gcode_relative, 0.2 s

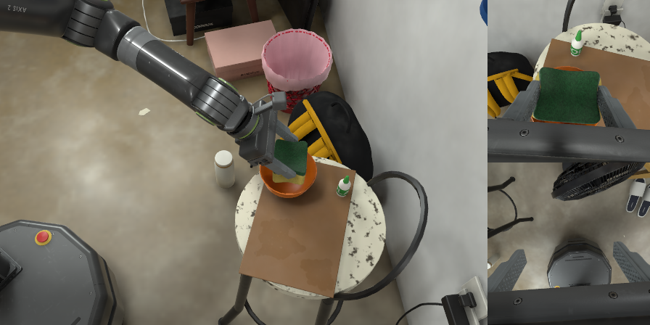R 599 35 936, 0 0 -100, 0 -100 0, 110. L 469 590 760, 56 35 -75, 53 -85 0, 71. Camera 707 150 1588, -31 39 -87, 79 62 -1

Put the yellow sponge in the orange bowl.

T1 G91 G1 X0.0 Y0.1 Z0.0
T2 G91 G1 X-0.7 Y-0.2 Z-21.3 A0.0 B0.0 C0.0 S70.0
